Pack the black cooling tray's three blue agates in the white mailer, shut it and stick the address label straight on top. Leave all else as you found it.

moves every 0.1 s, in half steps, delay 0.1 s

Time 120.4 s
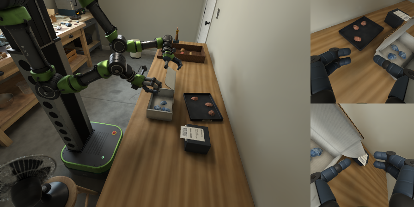C541 R507607397591539485522425438048t500467629i512532630m488532630e378603396 L539621481554557438425500434047t500533630i512468631m488468631e437592512

R545542414583476535500
R552546413582476533500
R558548415576480531500
R560546420570484531500
R546532440551488523500
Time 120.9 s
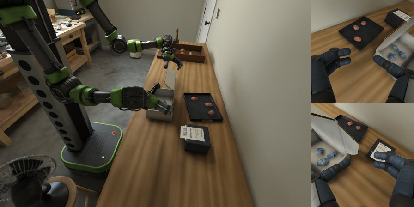C541 R519619378575557533549486414048t500467629i512532630m488532630e408596380 L539621480554557438425500434047t500533630i512468631m488468631e437592512

R523516468529494515500
R505506491
hold
hold
hold
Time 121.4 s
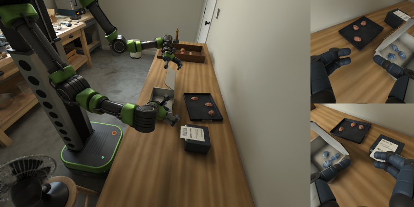C541 R522621374570557542552500414048t500467629i512532630m488532630e415592375 L539621480554557438425500434047t500533630i512468631m488468631e437592512

hold
hold
R500500500 L500500500
hold
hold
hold
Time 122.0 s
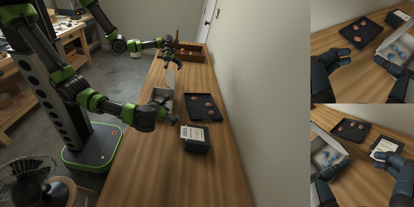C541 R523622374570558542552500414048t500467629i512532630m488532630e415591375 L539621480554557438425500434047t500533630i512468631m488468631e437592512

R507498526 L499498474
R517498551 L499498446
R524498571 L498498425
R524498573 L497498422
R519498569 L496498426
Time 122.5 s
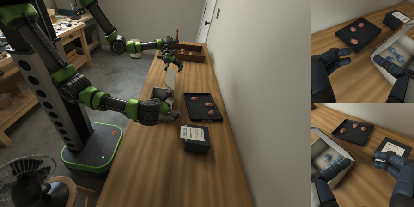C541 R526622383570558542552500414048t500467629i512532630m488532630e416592377 L540621472554558438425500434047t500533630i512468631m488468631e437592510

R514498565 L493498433
R510498559501502498500 L490498441500498500500
R506498553501506498500 L487498448498494499500
R502498541501518498500 L489498462499482497500
R498498527501530496500 L490498475497470497500
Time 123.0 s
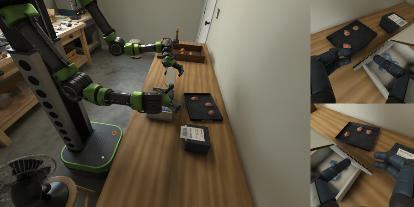C541 R529622397572557539548500412048t500467629i512532630m488532630e414594384 L539621457556557440427500431047t500533630i512468631m488468631e433594504

R496498516502540494500 L492498486497460497500
R495496509502546494500 L492498493496454494500
R493496506503548493500 L491498496496452494500
R492498505503548493500 L491498496496452492500
R490500505502548490500 L490498498496452492500
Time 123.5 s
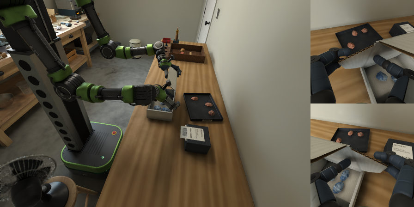C541 R529621398583554515517500402049t500467629i512532630m488532631e401599390 L538621456575554461453500412047t500533630i512468631m488468631e418599502

R487500506502548490500 L488500498495452490500m500500499
R486500508500548489500m500499500 L484500496496452488500
R486500510500550487500 L482500496496452488500t500501500
R488500510499550487500 L483500494498452489500
R487500512497548486500m500498499 L484500492499450487500
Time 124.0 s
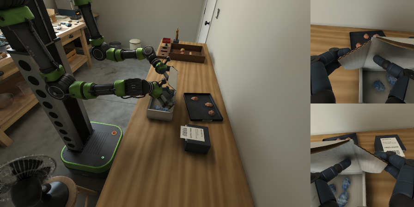C541 R527621399587547483481500402048t500468629i512532630m488533631e389602395 L535621456587547489487500401047t500532629i512468631m488467631e405602501

R487498517495548485500t500499501 L481500489499450485500m500502499
R488498521495544485500 L480500486499454485500t500502501
R491496518498532489500m500497498 L486498486500470489500
L491496490500484494500
Rt500498501 L497498497t500502501m500503499
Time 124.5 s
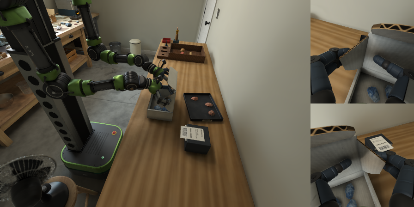C541 R525621401583539460456500410047t500468629i512532630m488533631e385603397 L533621454591540513514500401048t500533629i512468631m488467631e401603501

Rt500498501m500497499
L497500501500500500500m500503498
Rt500498501 Lm500504498
Rt500498501m500497499
Lt500501500
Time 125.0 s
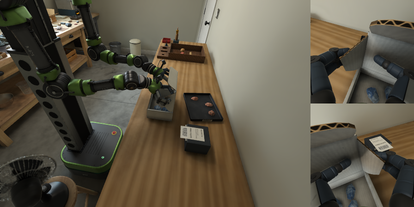C541 R525621402582539459455501411048t500467630i512532630m488532631e385603397 L532621454591539514515500401048t500534630i512468631m488468630e401603501

R497500501t500503500i500496500m500499499 L498498499t500496500i500504500m500502500
R495500507499492502500t500504500i500495500 L496498494500508500500t500495500m500501500
R495498513499482502500m500500499 L492498488499516502500i500505499
R494498517499476502500t500505500i500495500m500499500 L487498484501524503500t500494500i500505500m500501500
R492496521499474502500t500506499i500495500 L485498484501526503500t500494500i500505500
R492496521501474503500i500499500 L487498484499528502500t500494500i500501500
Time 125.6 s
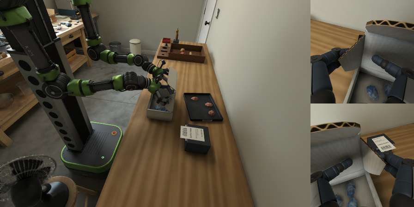C541 R524621404586540467464500407042t500472630i512528631m488534631e384603396 L531621452591540505506500400041t500527630i512473631m488466631e400603501

R495498519501472503500t500505500i500500499 L489498483499528502500t500494499i500500499
R498498516501470503500t500505500 L493498485499530504500t500494500
R501498513500468504500t500505500 L497498486500532504500t500495500
R504498512500466504500t500505500i500499499 L499498487500534504500t500495500i500501499
R505498510500466504500t500505500i500501500 L500498487500534504500t500495500
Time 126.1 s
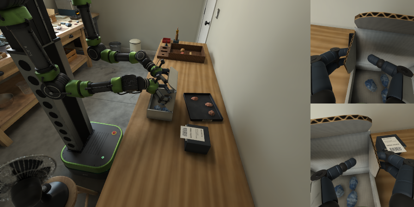C541 R524621408590542486485500401035t500480629i512531631m488533631e385603396 L530621449589542485484500401033t500519630i512469631m488467631e401603502

R501500509500476504500t500505500 L501498492501524503500t500495500i500499500
Rt500505500 L500500496t500495500
R499500502t500505500 Lt500495500
R499500502500498500500t500505500 Lt500495500
Rt500505500 Lt500495500
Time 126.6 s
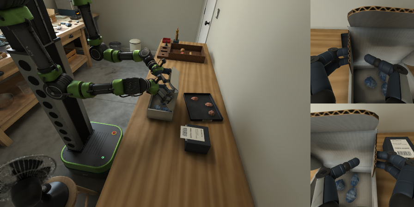C541 R524621409590544498498500400030t500487629i512534631m488533631e387602395 L530621447586543474471500404028t500512630i512466631m488468631e404602501

Rt500505500 Lt500495500
Rt500505500 Lt500498498i500503499m500502499
Rt500501499i500497499m500498499 Lt500496496i500507498m500505498
Rt500503497i500493499m500494499 Lt500494494i500510498m500509498
R497500501t500506495i500490498m500491498 Lt500494495i500510498m500508498
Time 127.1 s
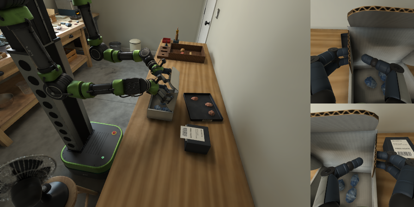C541 R524621409590543499499500400023t500493629i512534631m488533631e387602395 L530621447586543474471500404021t500506628i512467631m488468630e404602501

Rt500507495i500490498m500491498 Lt500494497i500509497m500508498
Rt500506496i500490497m500492498 Lt500496499i500509497
Rt500505498i500490497m500494498 Lt500497500m500505499
Rm500495498 Lt500497500i500508498m500504499
Rt500503500i500491497m500496499 Li500509498m500504499
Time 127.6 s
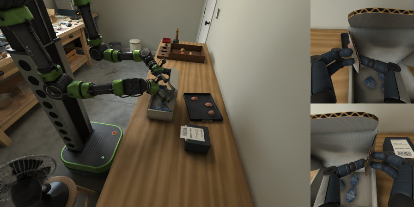C541 R524621409590544499498500400008t500501623i512528630m488523629e387602395 L530621447586543474471500404006t500499624i512473630m488477628e404602501

Rt500503500i500490497m500495499 Lt500497499m500504499
Li500509498m500505499
Rt500503499i500490497 Lt500497499i500510497
Rt500504498i500489497m500494498
Lt500497499m500505499
Lt500496498m500506499
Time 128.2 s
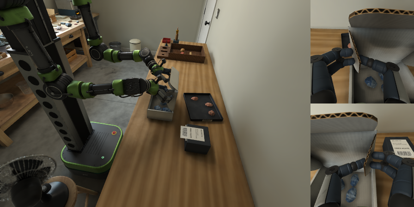C541 R524621409590543498498500400005t500503625i512528631m488523629e387602395 L530621447586543474471500404005t500497625i512473630m488477629e404602501

hold
Lm500506498
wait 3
Rm500494498
hold
hold
R497500501 L497500501
R495502496501496498500 L496500505501500498500
R486504497500496494500 L489504507498500495500
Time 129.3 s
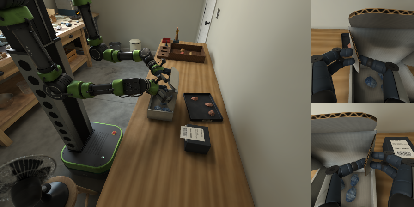C541 R524621408590543498498500400005t500503625i512527631m488523629e387602395 L530621447586543474472500404004t500497625i512473631m488477629e403602502

R477508500500498489500t500504497m500493498 L479508505498498489500t500496498i500510497m500507498
R469514503499498485500 L470512506496498483500
R466518504499500480500 L464516504494500481500
R466522506500500478500i500491497 L464520504494502481500
R467524509500500478500 L465522502494502481500t500496497i500509497m500507497
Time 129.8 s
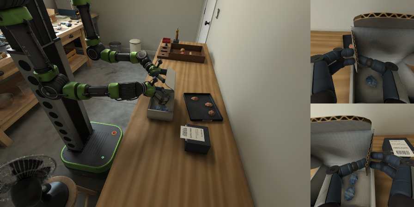C541 R519622408594534500499500400002t500504624i512525630m488522630e379603395 L525622449591534474473500404002t500496625i512475630m488478630e395603504

R467528507499498480500 L467526503494500481500
R469530508499498480500t500504497 L470528501493500480500
R470532506499498480500i500492498 L470530501495500479500
R472534507500500478500 L471532502495502479500i500508498
R476536508500500478500 L474534501495502479500
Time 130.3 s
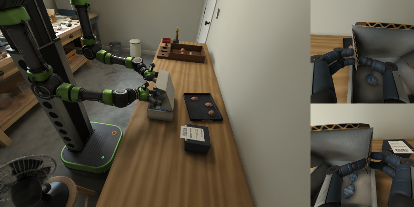C541 R513627409598518500500500400002t500504624i512524630m488522630e372603396 L519627450595518473473500404001t500496625i512476630m488478630e389603506

R478538509500500478500 L475536499494502481500
R480540507499498480500t500504497 L477538500494500481500
R481540506501498481500 L481538499494500481500
R485540505500498483500 L483538500494500481500t500495496
R488538504500498483500 L485536499495502485500
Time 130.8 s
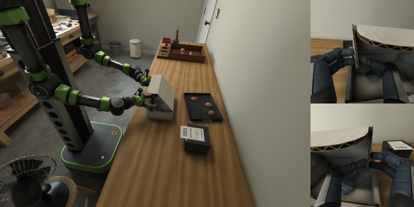C541 R509633410600504499499500400002t500504624i512524630m488522630e371603396 L515633451596504473473500404001t500496625i512476630m488479630e388603506

R492528504 L490526498497502490500
Ri500493499 L494514498
Rt500505497m500493498 Li500507499
R499502504500500500500
R499502504t500505496 Lm500507497
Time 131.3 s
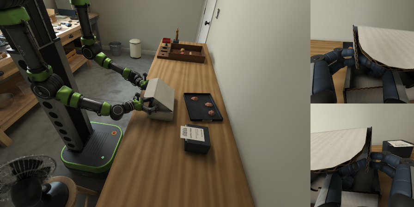C541 R507638410600496500500500400001t500504625i512524630m488522630e373603396 L513637451596496472472500404001t500496625i512476630m488479630e389603505

Rm500493497
hold
Lt500496497i500505499m500505498
Lt500499499i500502500m500502500
Lt500501500i500499500m500499500
Lt500502500i500498500m500498500
Lt500504500i500497500m500496500
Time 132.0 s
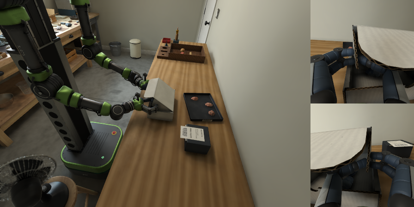C541 R507638409600496499499500400001t500505625i512523630m488522630e373603396 L513637451596496472472500404003t500497625i512475630m488477630e389603505

Lt500505500i500496500m500496500
Lt500522502i500488508m500487505
Lt500532505i500477518m500481516
Lt500537516i500467516m500472516
Lt500531517i500475508m500469510
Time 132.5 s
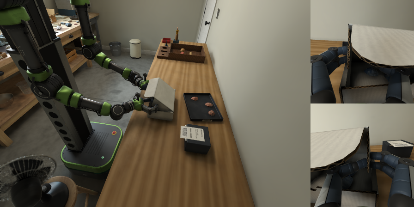C541 R507638410600496499499500400000t500505624i512521630m488522630e374603396 L513638451596496472472500404057t500527632i512450646m488455644e389603505

Rt500505496i500496500m500492497 Li500491501m500484503
Lt500512506i500503499m500499500
Li500507500m500508500
Li500508500m500510500
Lt500501500i500507500m500508500
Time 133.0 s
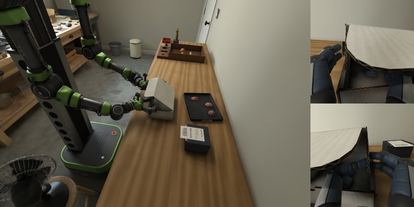C541 R507638410600496499499500400000t500505624i512521631m488521630e373603396 L513638451596497472472500404086t500549646i512445647m488446647e389603505

Li500507500m500506500
Lm500504500
hold
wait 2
L496498500
L478498502
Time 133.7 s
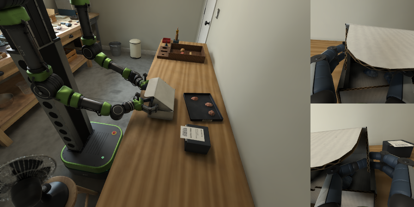C541 R507638410600496499499500400000t500505624i512521631m488521630e373603396 L513638451596497472472500404080t500549646i512452647m488452647e389603505

L459500506
L445500509
L443500515
L453496527503506503500
L465494542504512508500
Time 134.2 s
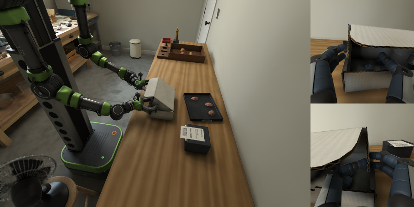C541 R507638410600496499499500400000t500505624i512521631m488521630e374603396 L503638453596497471471500404080t500549646i512452647m488452647e380602508

L483492562505520515500
L497492576507526520500
L512490588511530523500
L523488592512532524500
L535484594512532524500
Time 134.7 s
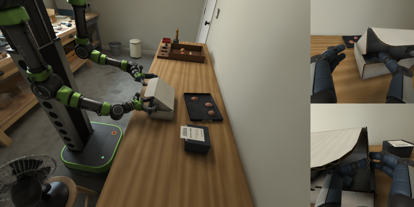C541 R507638410600496499499500400000t500505624i512521631m488521630e374603396 L502636466589510456456500410080t500549646i512452647m488452647e378602505

L547482586513532522500
L566476551509530521500
L585470506506526519500
L597462470502524522500
L596456449500526528500
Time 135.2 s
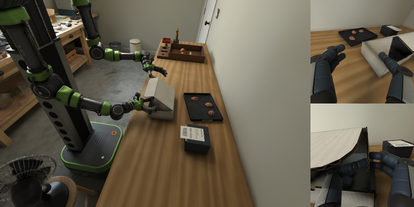C541 R507638410600496499499500400000t500505624i512521631m488521630e374603396 L515632477574527439437497422080t500549646i512452647m488452647e399603506

L586458430501528537500
L574468417502530546500
L557488404504530553500
L541508398504530557500
L521524403506528553500
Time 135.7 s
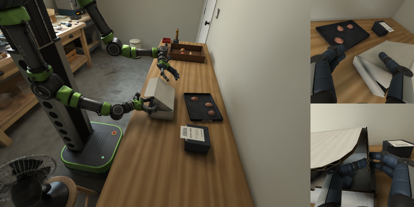C541 R507638410600496499499500400000t500505624i512521631m488521630e373603396 L532627458544549425426473439080t500549646i512452647m488452647e435593507

L508534417506522547500
L495534445503514531500
L489530466
L486526482
L485524488
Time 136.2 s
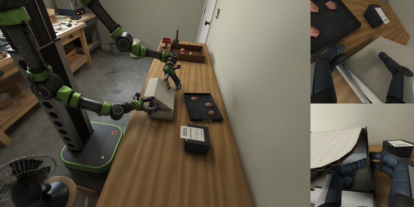C541 R507638410600496499499500400000t500505624i512521631m488521630e373603396 L532634446524558422427457446080t500549646i512452647m488452647e449585503

L489516494
L493508495
hold
hold
hold
